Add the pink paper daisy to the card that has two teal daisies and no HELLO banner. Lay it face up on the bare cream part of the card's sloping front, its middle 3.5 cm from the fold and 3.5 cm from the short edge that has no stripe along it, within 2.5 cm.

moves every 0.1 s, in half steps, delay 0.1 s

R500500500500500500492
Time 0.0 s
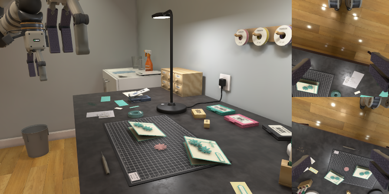C514 R466504349500600500444500583120e412478373 L413526425500600500444500583120e362490463

R507508509
R521520521502500498475
R539536537503502496500
R553548549505502495460
R560558557505502495460
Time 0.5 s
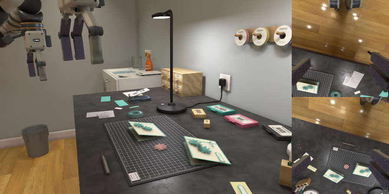C514 R471508353502600501444500583120e413480374 L413526425500600500444500583120e362490463

R560564561507502493460e526538515
R560566561507502493460e524542515
R560566559507502493460e525538509
R560568557507502493472e525538505
R558572555507502493500e523542503
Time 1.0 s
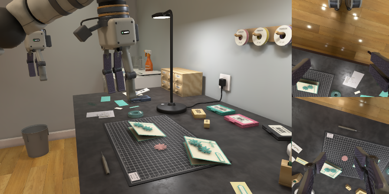C514 R488527370506600507446498584053e421490377 L413526425500600500444500583120e362489463

R556574555507504491500e527544505
R555576553507504491500
R551578550507502493500
R548582546507502493500
R544576541507502493500
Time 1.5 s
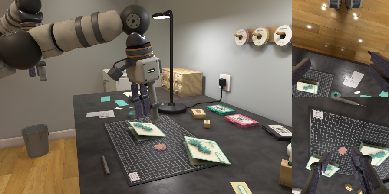C514 R502547384511599511448496585047e429502376 L413526425500600500444500583120e362490463

R537566533507502493500
R527552525505502493500
R518538516
R511522509
R504508503502500498500
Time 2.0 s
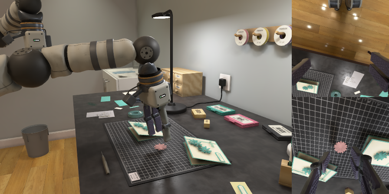C514 R509562391515598515449495586047e434512373 L413526425500600500444500583120e362490463

hold
hold
R502502502
R503516504
R503530506500500502500
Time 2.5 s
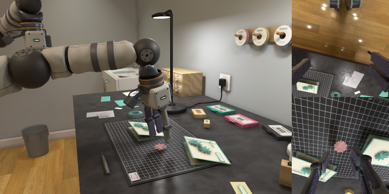C514 R510563391516598515449495586047e434513373 L413526425500600500444500583120e362490463

R503532506
R504526503
R504516503
R502512502
hold
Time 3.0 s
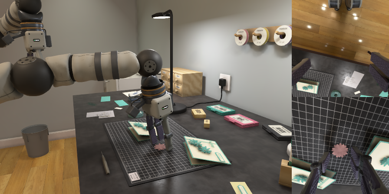C514 R511569393515598515449494586047e436517372 L413526425500600500444500583120e362490463

hold
R500506500498498500490
R500506500500498500490
R500506500500500500490
hold
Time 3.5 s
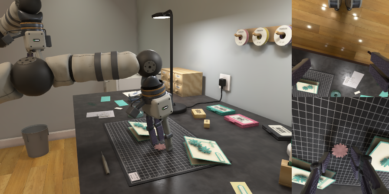C514 R511569393516598515449495586047e436517372 L413526425500600500444500583120e362490463

R500506500500500502491
hold
hold
R502506498498500498495
hold
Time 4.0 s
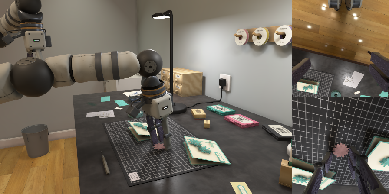C514 R511569393515598516449494586037e436518371 L413526425500600500444500583120e362490463

R502506498500500500500
hold
hold
hold
R502502498498500500495
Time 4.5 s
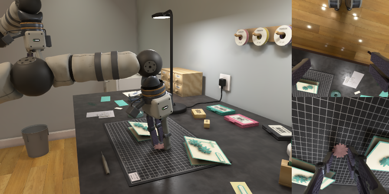C514 R511569393515598516449494586033e436517371 L413526425500600500444500583120e362490463

R502498498
R500496500
R500494500
R500496500
R500496500
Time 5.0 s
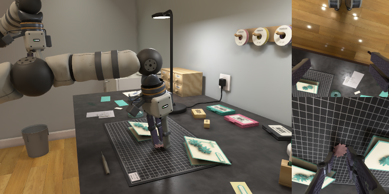C514 R511568393515598515449495586029e436517371 L413526425500600500444500583120e362490463

R500492500
R498488500
R494480503
R491472509
R493478507
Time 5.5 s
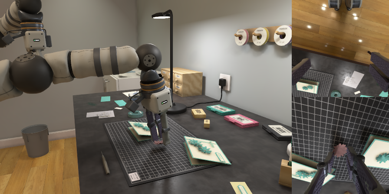C514 R510565393515598515449495586029e436516371 L413526425500600500444500583120e362490463

hold
hold
hold
R499496508502506498500
R500490516504514497500
R499486526503524496500
